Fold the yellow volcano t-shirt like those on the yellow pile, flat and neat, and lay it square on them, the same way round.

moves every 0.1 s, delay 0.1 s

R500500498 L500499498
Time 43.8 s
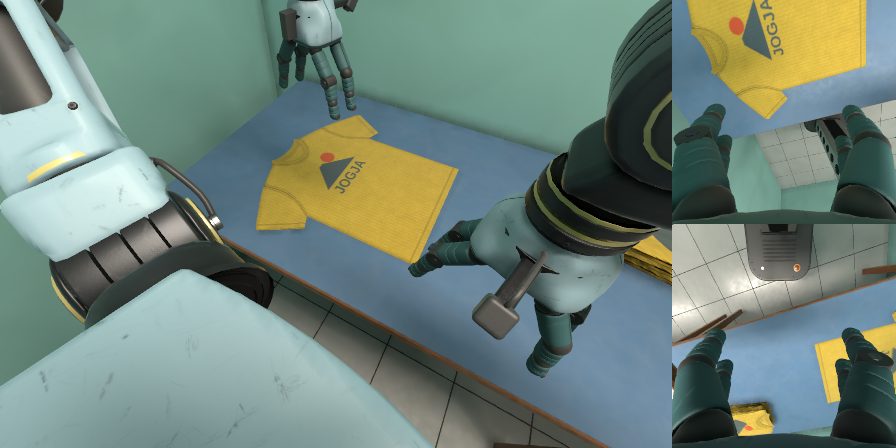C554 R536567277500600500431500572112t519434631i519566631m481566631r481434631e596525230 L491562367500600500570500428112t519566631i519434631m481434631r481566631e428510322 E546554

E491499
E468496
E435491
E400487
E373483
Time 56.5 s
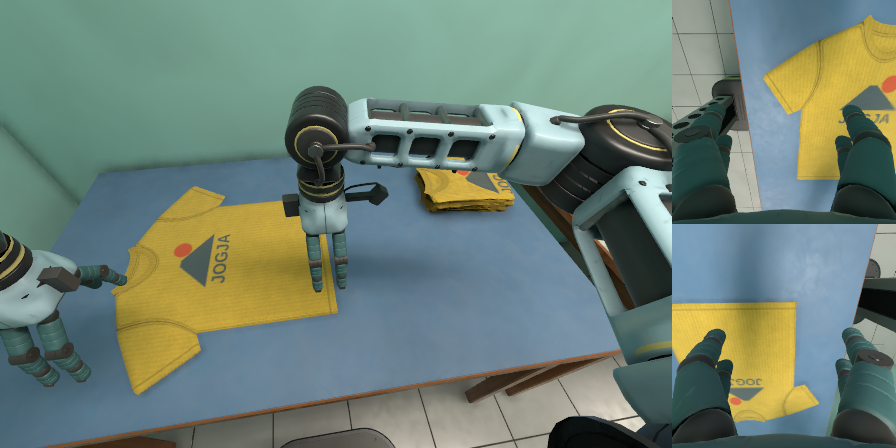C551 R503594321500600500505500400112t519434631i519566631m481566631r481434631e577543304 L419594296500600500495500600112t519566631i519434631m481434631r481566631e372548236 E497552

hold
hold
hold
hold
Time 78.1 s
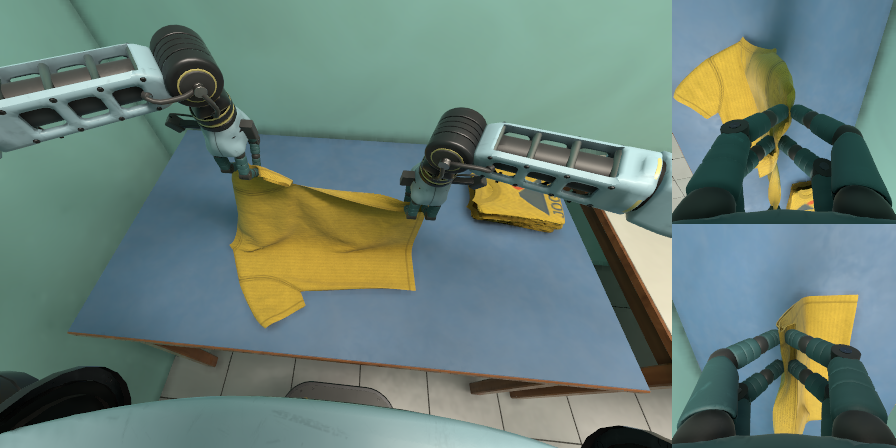C556 R543620345502597526491526404000t519491628i519508628m481511629r481494629e601555284 L456599353503596526509473596000t519513630i519497631m481484629r481500630e394541291 E506556

R503523523 L503522523
R503523523503500500500 L503522522504500499500
R502522522504500500500 L502521522504500500500
R502522521 L502522521
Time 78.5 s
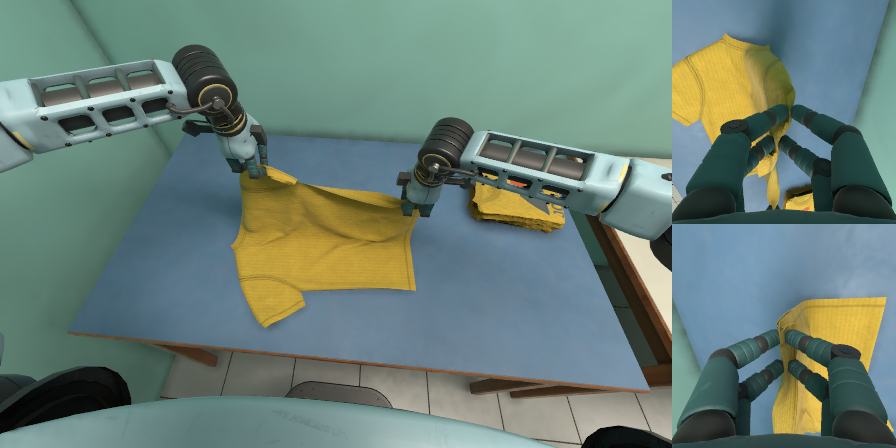C556 R544628353503596529491529405000t519491628i519508628m481511629r481494629e598559286 L457606361503595530509470595000t519513630i519497631m481484629r481500630e398544295 E506556

R502521520504500500500 L502520520503500500500
R502520519 L503520519503500499500
R502519518503500500500r500538467 L503518518503500499500
R501518518503500500500 L502518517503500500500
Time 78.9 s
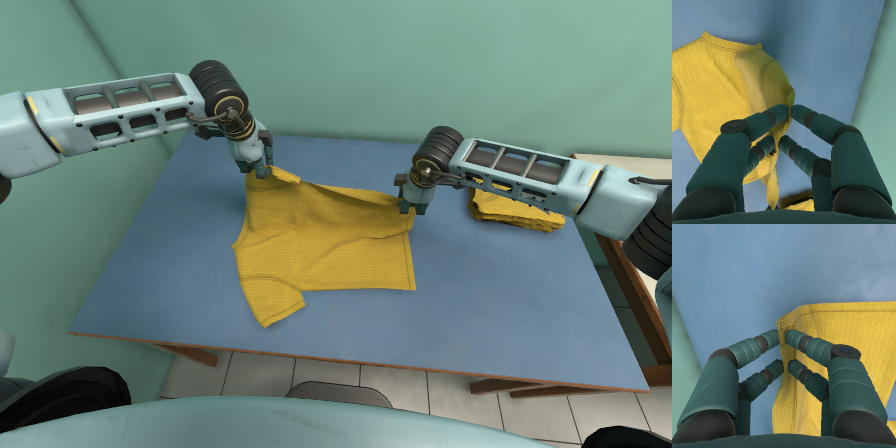C556 R544635360503595531491531405000t519491628i519508628m481511629r481494629e593562288 L458613368503595532509468594000t519513630i519497631m481484629r481500630e401547298 E506556

R502517517503500500500 L502517517503500500500
R502516516503500500500 L502517516503500500500
R502515515503500500500 L502515515
R502514513 L502514514503500500500
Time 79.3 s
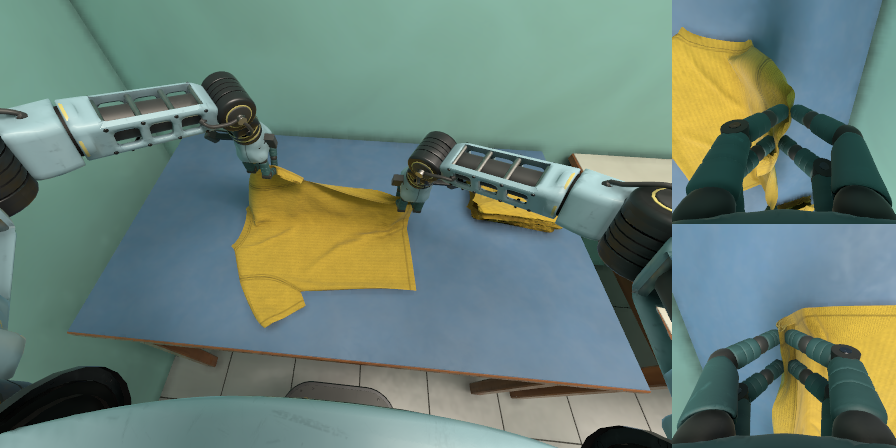C556 R545640366503594534491534406000t519491628i519508628m481511629r481494629e589565290 L458619374504594534509466593000t519513630i519497631m481484629r481500630e405550300 E506556

R501514512502501500500 L502512512
R502512511502501500500 L501512511503500500500
R501511510502500500500 L501511510
R502510509502500499500 L501510510
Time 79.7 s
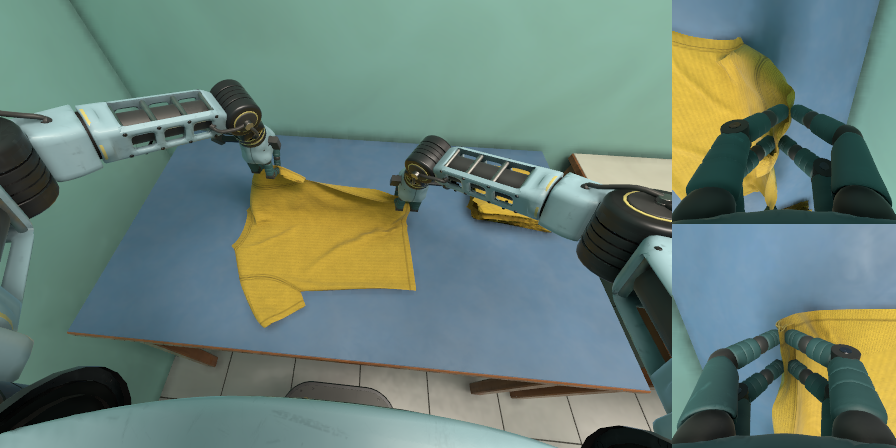C556 R545645370503593535491535407000t519491628i519508628m481511629r481494629e585568291 L459623378504593536509463593000t519513630i519497631m481484629r481500630e408552302 E506556

R501509509 L501509509
R501508507502500500500 L501508507501500500500
R500505504
R501502501501500500500
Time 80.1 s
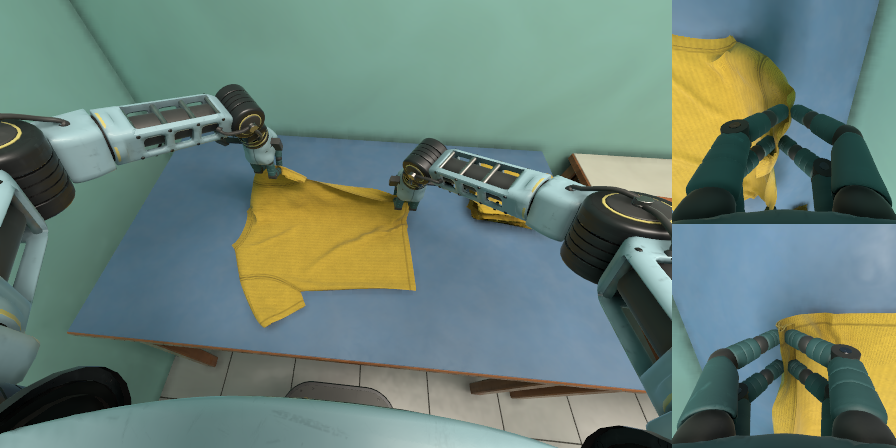C556 R545648373503593537491537407000t519491628i519508628m481511629r481494629e582569291 L459626381504593537509463592000t519513630i519497631m481484629r481500630e411554303 E506556

L501499499501500500500
hold
L500499499
hold
hold
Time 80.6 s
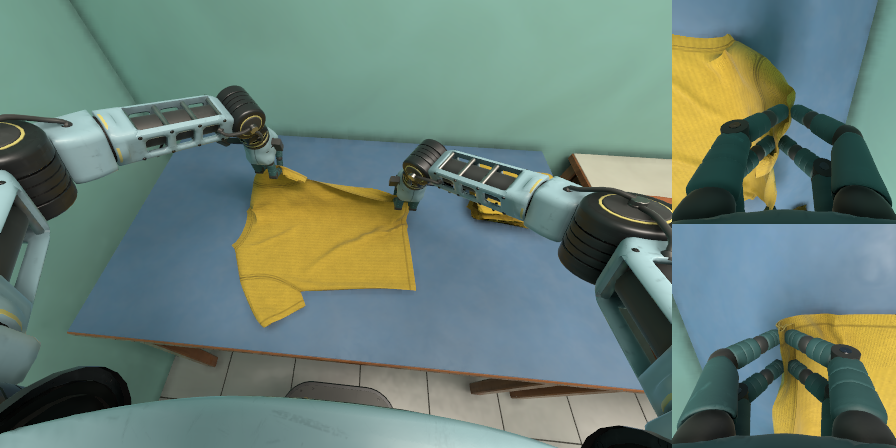C556 R546648373504593537491537408000t519491628i519508628m481511629r481494629e582570291 L459626382504593538509462592000t519513630i519497631m481484629r481500630e411554303 E506556

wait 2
R500499498 L500499498
R500499496 L500499496 B502500500
R500499493 L500499493 B505500500
R500500490 L500500490 B509500500
R500500488 L499500487 B511500500
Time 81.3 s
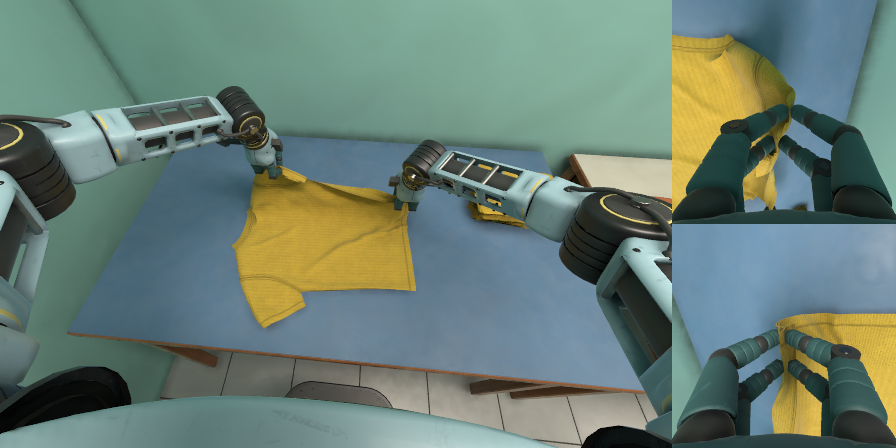C556 R545648372504593537491537408000t519491628i519508628m481511629r481494629e583569292 L459626381504593538509462592000t519513630i519497631m481484629r481500630e410554303 E506556

R499500485 L499500485 B513500500
R498499482 L499499482e490496495 B514500500
R498499480 L499499480e491495495 B515500500
R498499479 L499499479 B515500500
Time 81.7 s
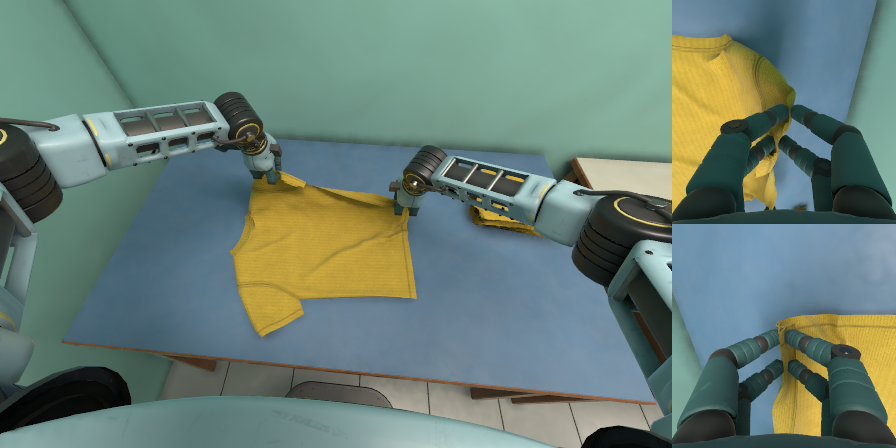C556 R545648367504593537491537408000t519491628i519508628m481511629r481494629e587569290 L459626376504592538509462592000t519513630i519497631m481484629r481500630e406553301 E506556

R499499480 L498499480 B515500500
R499500481 L498500481 B514500500
R499500484 L498500483 B512500500
R499499486 L499499486 B510500500
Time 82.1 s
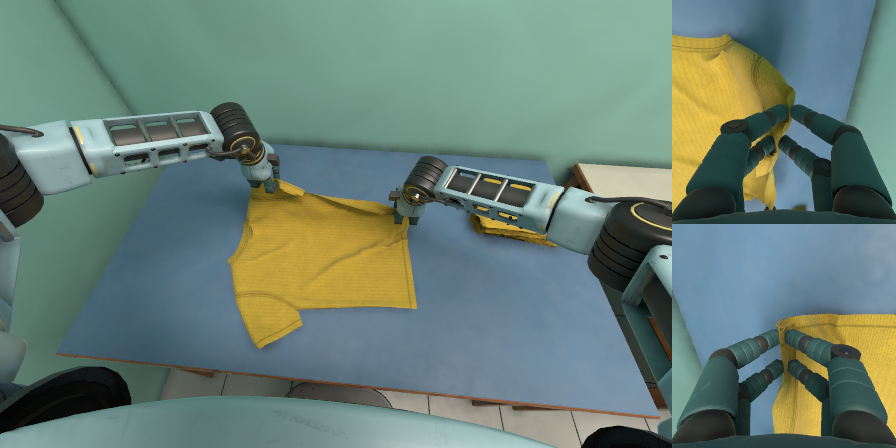C556 R544649362504593537491537408000t519491628i519508628m481511629r481494629e590569288 L458627371504592538509462592000t519513630i519497631m481484629r481500630e403553299 E506556

R500499489 L499499489 B507500500
L500499492
R500499496
hold
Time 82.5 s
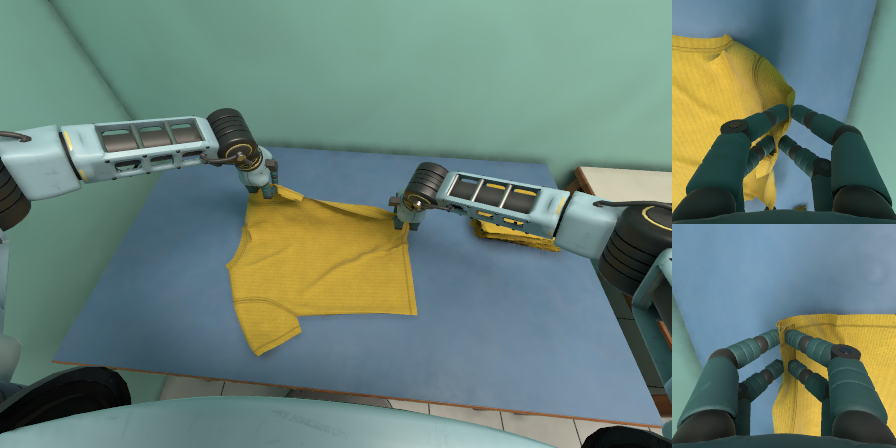C556 R544649358504593537491537408000t519491628i519508628m481511629r481494629e592569286 L458628367504593538509462592000t519513630i519497631m481484629r481500630e401553296 E506556

hold
hold
hold
R500501501 L500501501
